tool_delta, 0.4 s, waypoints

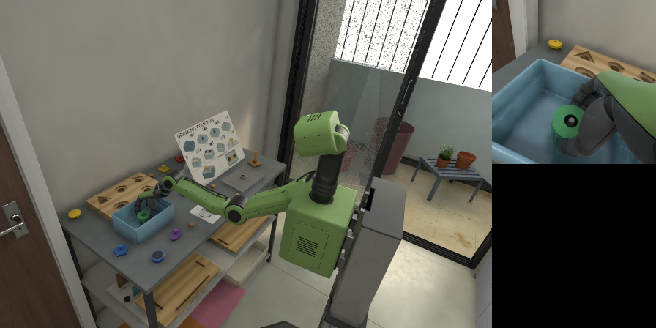R -370 892 967, -16 95 -28, -85 2 52, 47, tips 15 14 124, 24 76 125, 7 76 125, -11 43 56. Base. Camera 1791, 4 53 85, 100 -7 0

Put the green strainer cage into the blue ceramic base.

R498500506500500500485t502526495i498485497m500487496r500500500 B500500500
